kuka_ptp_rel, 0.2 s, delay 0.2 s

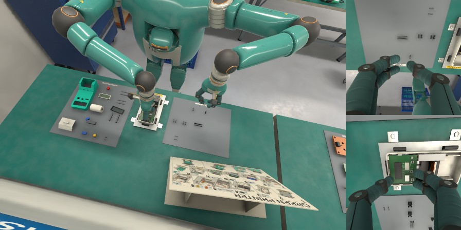R joints 115 32 -97 89 -79 69 77, 471 22 62, 1 1 -100, -100 -2 -1, 36, tips 0 -27 145, 12 26 147, -12 26 147. L joints 106 86 -79 122 -77 84 -31, 411 262 168, 0 -1 -100, 0 -100 1, 12, tips 0 15 146, 12 -14 147, -12 -14 147. Torso joints 440. Base. Camera 815 156 761, -46 -3 -89, -21 98 8

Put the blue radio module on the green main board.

R: PTP_REL {A1 -1.58, A2 5.48, A3 0.61, A4 2.37, A5 -0.83, A6 0.73, A7 -18.15}
R: GRIP(15.9)
R: SET_thumb({thumb_x 0.0, thumb_y 1.2, thumb_z -1.0})
R: SET_index({index_x 0.0, index_y 0.3, index_z -0.9})
R: SET_middle({middle_x 0.0, middle_y 0.6, middle_z -1.0})
L: PTP_REL {A1 -0.05, A2 0.13, A3 0.00, A4 0.03, A5 0.01, A6 -0.05, A7 -0.10}
L: GRIP(12.0)
